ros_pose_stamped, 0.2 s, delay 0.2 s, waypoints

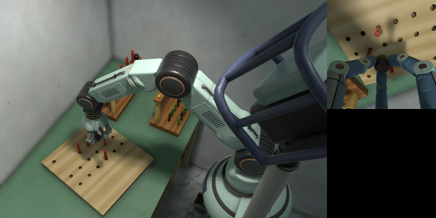R 555 76 162, 0 0 -100, 88 47 0, 21, tips 0 -18 146, 17 10 147, -15 9 147. Camera 98 601 1207, 21 -58 -78, -90 -42 7
pose: {position: {x: 0.5546, y: 0.0762, z: 0.1616}, orientation: {x: 0.513, y: 0.858, z: 0.000, w: 0.002}}
gripper: {position: 0.0209}
thumb: {thumb_x: 0.0000, thumb_y: -0.0179, thumb_z: 0.1464}
index: {index_x: 0.0175, index_y: 0.0099, index_z: 0.1466}
middle: {middle_x: -0.0149, middle_y: 0.0089, middle_z: 0.1467}

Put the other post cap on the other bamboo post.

pose: {position: {x: 0.5075, y: -0.0121, z: 0.2016}, orientation: {x: 0.520, y: 0.854, z: -0.001, w: -0.002}}
gripper: {position: 0.0065}
thumb: {thumb_x: 0.0000, thumb_y: -0.0150, thumb_z: 0.1451}
index: {index_x: 0.0130, index_y: 0.0081, index_z: 0.1442}
middle: {middle_x: -0.0106, middle_y: 0.0063, middle_z: 0.1446}
